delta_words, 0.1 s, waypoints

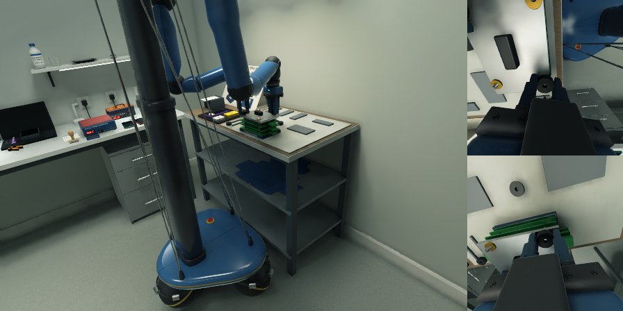R 164 395 1273, 0 100 0, 53 0 -85, 31. L 14 397 1314, 0 100 0, -95 1 -31, 30. Base. Camera 1296, -4 44 90, 100 10 0

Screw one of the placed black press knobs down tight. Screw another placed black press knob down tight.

R right 0 cw 14 open 4 L up 1 near 1 cw 14 open 8 B499500500
